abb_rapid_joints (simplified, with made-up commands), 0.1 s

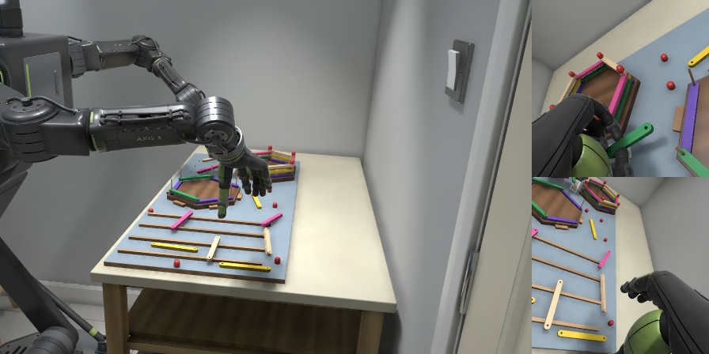R joints 82 37 -72 52 112 -74 -61, 618 -231 177, 2 7 -100, 33 94 7, 96, tips 15 -12 123, 21 106 124, 4 106 125, -13 107 122, -28 104 102. L joints 98 70 -121 115 42 -54 80, 475 345 68, 0 -1 -100, -97 -24 0, 2, tips 18 -34 106, 19 -57 108, 7 -44 66, -10 -42 59, -21 -41 53. Torso joints 433. Base. Camera 760 -1135 557, -9 94 -34, 99 11 5
T_ROB_R: MoveAbsJ [81.7,37.0,-72.0,51.8,111.9,-74.3,-60.6], v10, fine, tool0;
T_ROB_R: g_MoveTo 96.0;
T_ROB_R: Set_thumb [15.0,-12.1,123.1];
T_ROB_R: Set_index [21.1,105.7,124.2];
T_ROB_R: Set_middle [4.0,106.4,125.3];
T_ROB_R: Set_ring [-12.5,106.7,121.6];
T_ROB_R: Set_little [-28.1,104.4,102.2];
T_ROB_L: MoveAbsJ [97.7,70.4,-120.7,114.7,42.2,-53.6,79.8], v10, fine, tool0;
T_ROB_L: g_MoveTo 1.9;
T_ROB_L: Set_thumb [17.6,-34.0,106.4];
T_ROB_L: Set_index [19.0,-57.3,107.9];
T_ROB_L: Set_middle [6.7,-44.4,66.1];
T_ROB_L: Set_ring [-9.6,-41.9,58.9];
T_ROB_L: Set_little [-21.4,-40.9,53.3];
Set_torso [433.3];
Set_base [0.0,0.0,0.0];

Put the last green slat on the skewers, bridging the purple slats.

T_ROB_R: MoveAbsJ [81.7,36.9,-72.0,51.6,111.9,-74.4,-60.7], v10, fine, tool0;
T_ROB_R: Set_thumb [14.9,-12.0,123.1];
T_ROB_R: Set_index [21.1,105.6,124.3];
T_ROB_R: Set_ring [-12.6,106.7,121.6];
T_ROB_L: MoveAbsJ [99.0,67.3,-118.7,115.2,45.3,-56.0,78.6], v150, fine, tool0;
T_ROB_L: g_MoveTo 0.0;
T_ROB_L: Set_thumb [17.8,-36.4,105.7];
T_ROB_L: Set_index [19.4,-54.5,106.4];
T_ROB_L: Set_middle [6.7,-44.4,66.3];
T_ROB_L: Set_ring [-9.7,-41.9,59.0];
T_ROB_L: Set_little [-21.0,-40.9,53.3];
